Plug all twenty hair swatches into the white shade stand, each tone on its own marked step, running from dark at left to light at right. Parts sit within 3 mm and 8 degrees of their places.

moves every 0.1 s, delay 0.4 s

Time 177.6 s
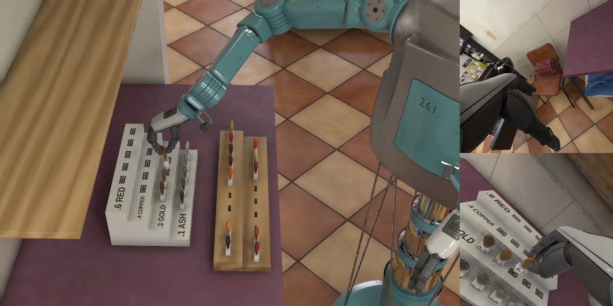C542 R458776559492600500400492503005t515538624i524557625m507558625e531703611 L599745437500600500572500569096t515512623i521394624m504394625e675736433

R500508500500500500500
R500506500
hold
hold
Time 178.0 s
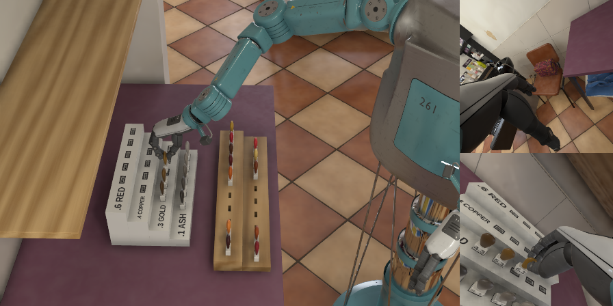C542 R458780559486599505402485514005t515538624i524557625m507558625e531708607 L599745437500600500572500569096t515512623i521394624m504394625e675736433

R501500501
R501496502500500500500
R500496502497499501500
R500498501494498501500
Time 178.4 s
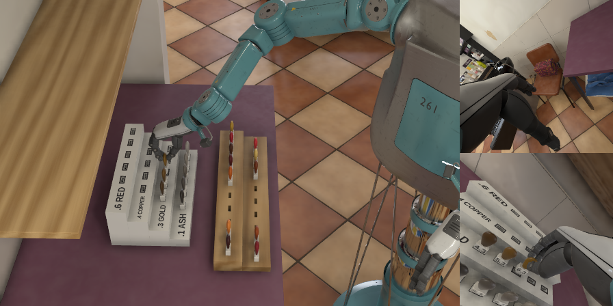C542 R458781559485599505402485514005t515538624i524557625m506558624e531709607 L600745437500600500572500569096t515512623i521394624m504394625e675736433

R501504500
R500508500
R500506500
hold
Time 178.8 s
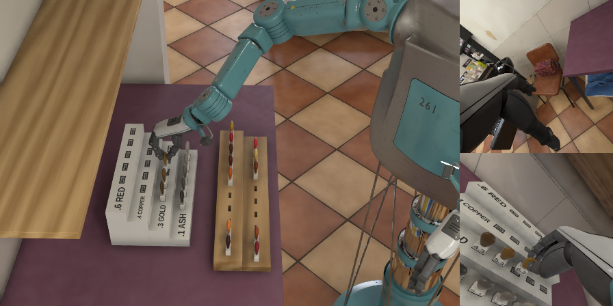C542 R458780559485599504402485514005t515538624i524557625m506558624e531707608 L599745437500600500572500569096t515512623i521394624m504394625e675736433

hold
R500503500
R500504500
R501507500t503520492i497489495
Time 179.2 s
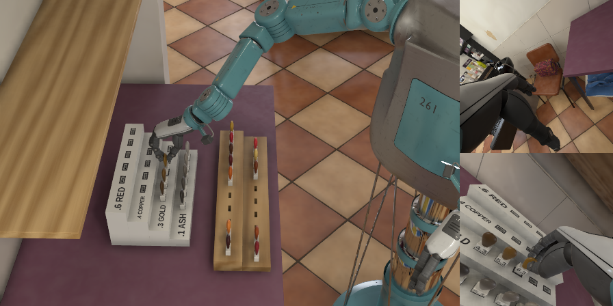C542 R458782559484599500402484513005t515538624i524557625m506558624e532707609 L599745437500600500572500569096t515512623i521394624m504394625e675736433

R501511501m499489495
R502514501
R502515501i498488496
R502514501
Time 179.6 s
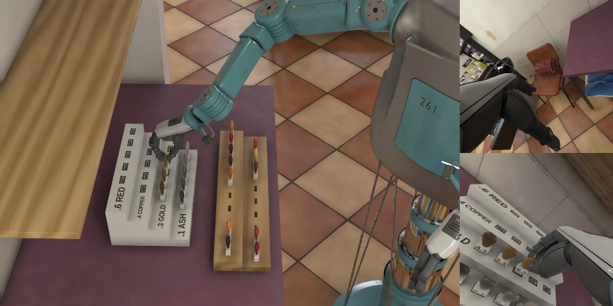C542 R458782559484599500402484513005t515538624i524557625m506558624e532707609 L600745437500600500572500569096t515512623i521394624m504394625e675736433

hold
hold
R501507501t502515495i498491497m500492497
R500504500t501505499i499497499m500497499
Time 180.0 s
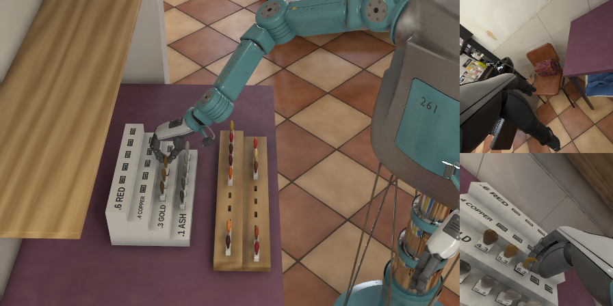C542 R459784559484599500402484513005t515539624i524558625m506558624e532709608 L600745437500600500572500569096t515512623i521394624m504394625e675736433

R500503500t500499500i500501500m500501500
R500500500t500499500
R500489501t500499500i500502500m500502500
R502477503500499499500t500498500i500502500m500502500
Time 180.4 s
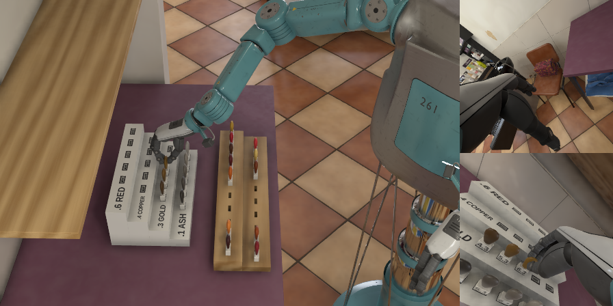C542 R459784559484599500402484513005t515538624i524558626m506559625e532709608 L600745437500600500572500569096t515512623i521394624m504394625e675736433

R512471512500498499500t500496500i500504500m500503500
R524474523501498498500t500495500m500502500
R534483533501498498500
R539494538500497497500t500497500
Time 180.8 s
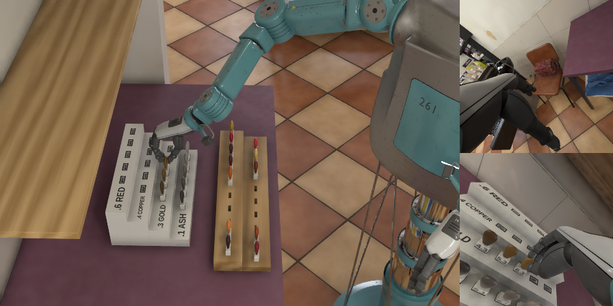C542 R458783560485599500402485513009t515536624i524559626m506560625e532708609 L599745437500600500572500569096t515512623i521394624m504394625e675736433

R541503540500497497500
R541507540500497497500
R541511540501497497500m500501501
R540513540501497497500
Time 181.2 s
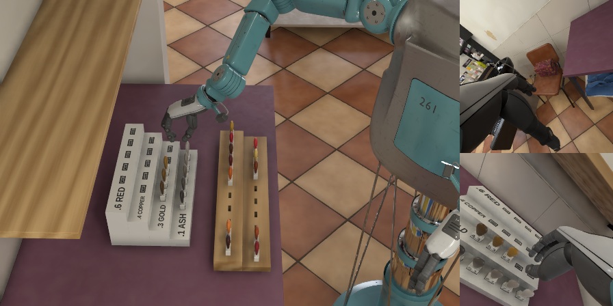C542 R469772570486599500401486510016t515532624i524563626m506563625e534692619 L599745437500600500572500569096t515512623i521394624m504394625e675736433

R539514538500498497500
R536514536500498497500
R530513529
R522510521
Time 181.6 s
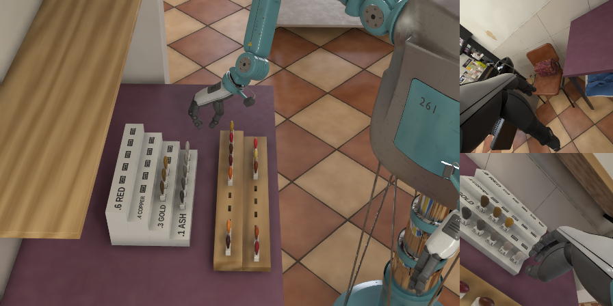C542 R487776587490599500401490505018t515531624i524563626m506563625e537673623 L599745437500600500572500569096t515512623i521394624m504394625e675736433

R512505511
hold
hold
hold
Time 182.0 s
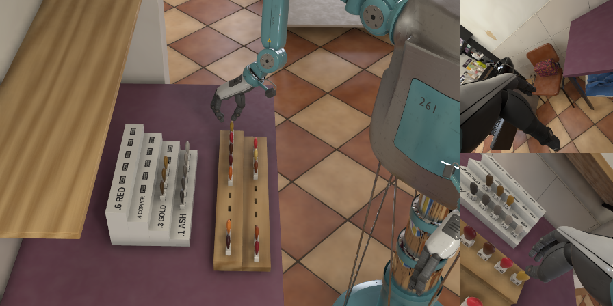C542 R501781600493600500400493502018t515531624i524563626m506564626e538668624 L599745437500600500572500569096t515512623i521394624m504394625e675736433

R500510500
R500518500t500502500i499496500m500496500
R500519501t500505500i499494500m500494500
R500513501i500494500
R501507500t500504500i500494499m500494499
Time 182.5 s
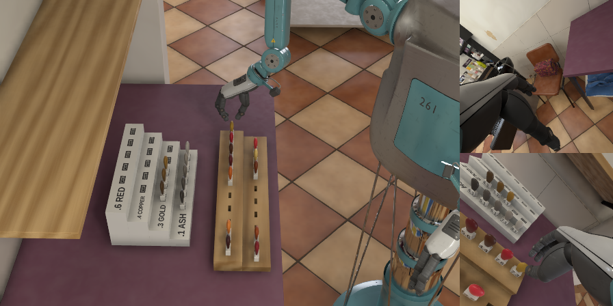C542 R503782602493600500400493503018t515531624i524563626m506564626e539668624 L599745437500600500572500569096t515512623i521394624m504394625e675736433

Rt500504500i500494499m500494499
Rt500501500i500498500m500499500
R500499500t501509497i499496498m500498498
R499490500t502516494i498494497m499495497
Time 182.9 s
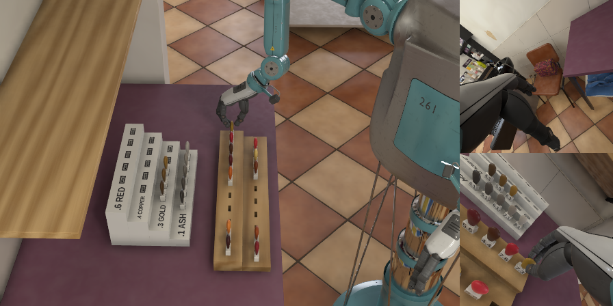C542 R503788602493600500400493503010t515534624i524558626m506559626e538674625 L599745437500600500572500569096t515512623i521394624m504394625e675736433

R497478498t502520492i498491496m499492495
R489469492
R480468485i498489496m500491496
R469473479
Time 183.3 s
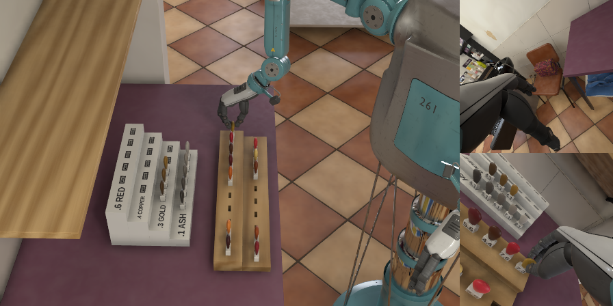C542 R503789602493600500400493503007t515534625i524556626m507557626e538675625 L599745437500600500572500569096t515512623i521394624m504394625e675736433

R462479474
R458486471500500501500
R457492469
R456498469
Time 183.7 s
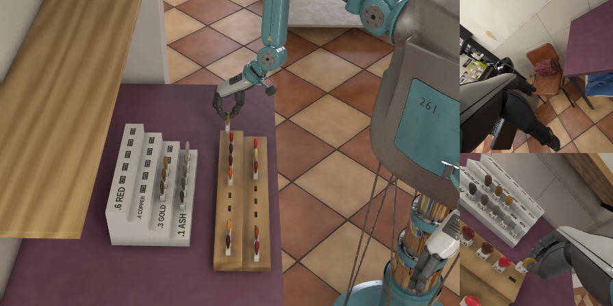C542 R499778599493600500400493503005t515537624i524556625m506557625e539665624 L599745437500600500572500569096t515512623i521394624m504394625e675736433

R457501470
R459505472
R462508474
R470510479
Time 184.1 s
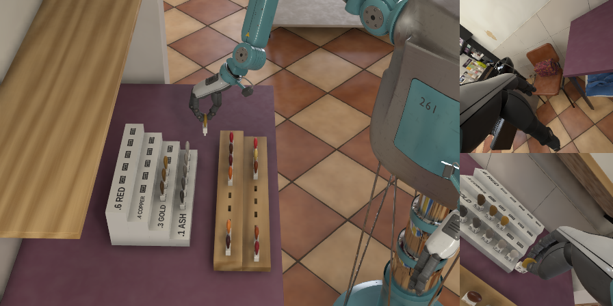C542 R482771587492600500400492503005t515537624i525556625m507556625e537668622 L599745437500600500572500569096t515512623i521394624m504394625e675736433

R478510485
R488507492
hold
hold
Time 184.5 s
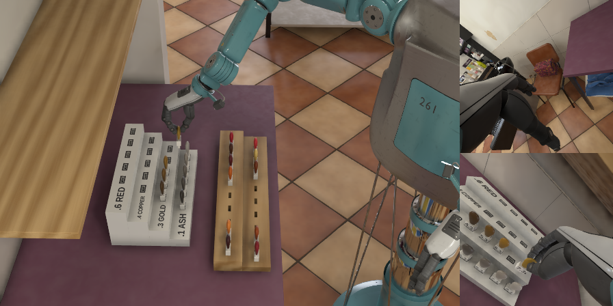C542 R464773576493600500400493503005t515537624i525556625m507556625e535688621 L599745437500600500572500569096t515512623i521394624m504394625e675736433

R501500500500500501500
hold
hold
R498506501500505498500t503518493
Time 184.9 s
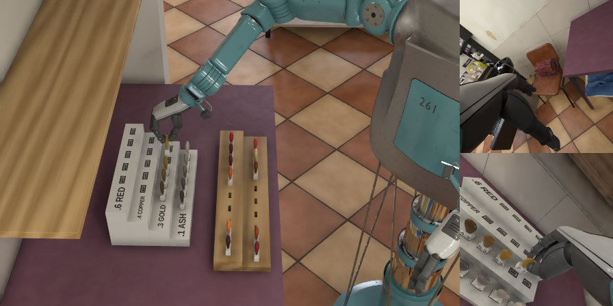C542 R458776571493600500400493503005t515537624i525556625m507556625e534698617 L599745437500600500572500569096t515512623i521394624m504394625e675736433

R497512501500509496500
R498514500500508496500
R500511500
R501509500
